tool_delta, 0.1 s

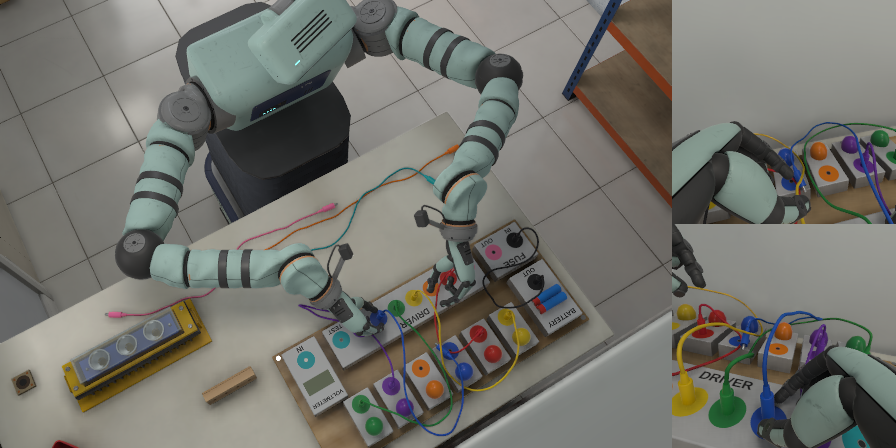R 62 1282 347, 58 79 18, 34 -3 -94, 11, tips 13 23 104, 13 56 106, 6 38 58. L 170 1193 364, -48 78 -41, -64 0 77, 11, tips 13 -23 104, 13 -56 105, 5 -37 62. Base. Camera 2180, -1 92 39, 100 1 0

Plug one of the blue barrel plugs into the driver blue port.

R500500499500500500499t500500500i499500500m500499503 L500500500500500500499t500499500i500500500m500501501 B500500500
